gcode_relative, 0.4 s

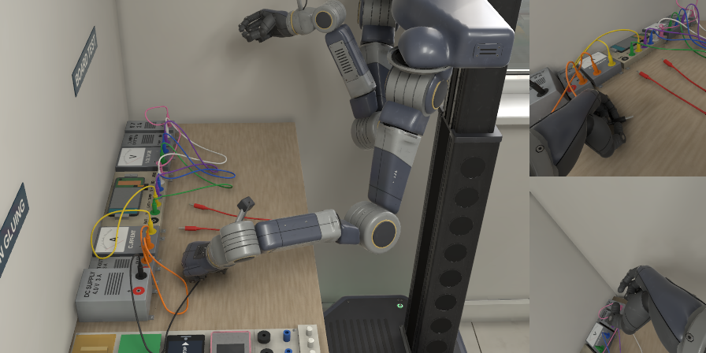R 434 -195 332, 89 19 -42, 21 -98 0, 10, tips 18 29 107, 18 65 108, 7 43 74, -10 40 66, -21 39 59. L 504 310 -5, -17 -39 -91, -93 36 2, 0, tips 18 -36 105, 19 -57 107, 7 -44 73, -10 -40 65, -21 -39 59. Base. Camera 432 1468 999, -3 -83 -55, -100 3 1

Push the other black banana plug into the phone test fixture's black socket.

T2 G91 G1 X0.4 Y-0.3 Z12.4
T2 M100 (thumb) 0.2 2.0 2.4
T2 M100 (index) -0.7 -2.5 2.5
T2 M100 (middle) 0.0 -0.1 -2.5
T2 M100 (ring) 0.0 0.0 -2.5
T2 M100 (little) -0.4 -0.3 -2.2
